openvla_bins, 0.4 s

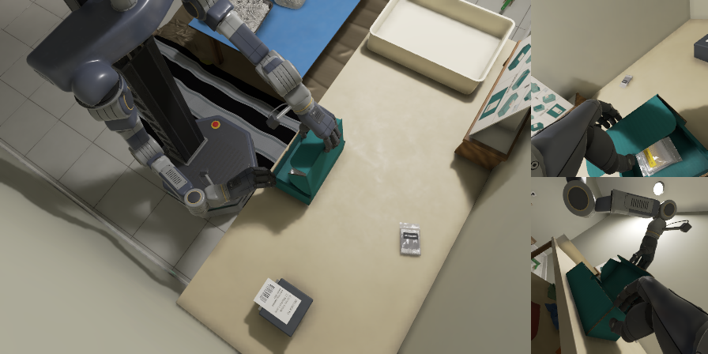R 8 9 1204, 82 7 56, 47 -64 -61, 20, tips 15 29 124, 21 64 125, 4 64 125, -13 65 121, -28 67 110. L 145 -102 1079, 5 35 93, -84 -48 23, 61, tips 15 -8 124, 21 -85 126, 4 -85 125, -12 -86 122, -27 -87 110. Base. Camera 1194, -7 -36 -93

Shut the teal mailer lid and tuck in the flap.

128 128 128 128 128 128 13 128 128 128 128 128 128 128 128 128 128 128 128 128 128 128 128 129 133 128 128 128 123 129 127 128 128 128 128 128 128 128 128 128 128 128 128 128 128 128 128
